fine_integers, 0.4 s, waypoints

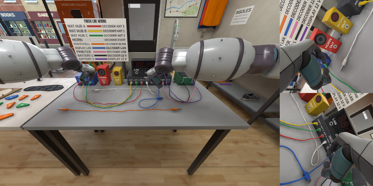R 830 -113 99, 27 -33 -90, 90 43 11, 8, tips 24 38 133, 26 79 135, 8 54 93. L 891 382 95, 21 37 -90, -95 28 -11, 6, tips 24 -39 133, 26 -77 135, 9 -54 93. Base. Head 0 33. Camera 267 0 398, 84 0 -55, 0 -100 0
82973,-11268,9870,14772,22793,-1893,823,2416,3781,13326,2621,7869,13544,848,5421,9292,89071,38190,9491,-16634,21554,2330,623,2356,-3899,13302,2638,-7730,13534,873,-5393,9278,0,0,0,0,5774

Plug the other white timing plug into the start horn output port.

79762,-16305,5929,19848,19636,-3046,830,2436,3847,13335,2619,7876,13539,846,5403,9292,90758,36502,5783,-22165,17391,3545,599,2364,-3906,13302,2598,-7707,13517,872,-5394,9289,8,-2,-2,-7,5774
